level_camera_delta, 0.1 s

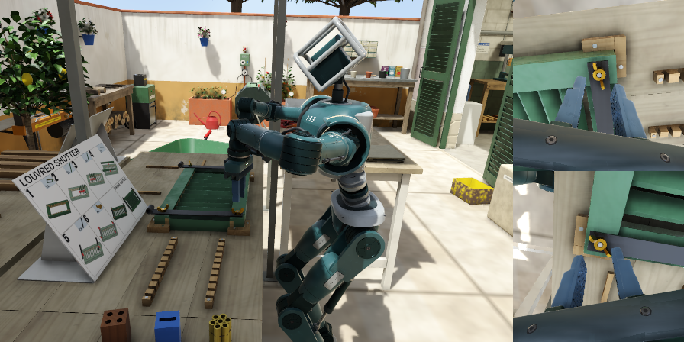R -33 456 1475, 0 100 0, -93 0 -38, 30. L -43 454 1035, 0 100 0, -35 0 -94, 30. Base. Camera 569, 1 34 94, 100 -3 0

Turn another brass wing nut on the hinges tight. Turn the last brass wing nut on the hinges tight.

R520459500500500500500 L521460499500500500500 B500500500
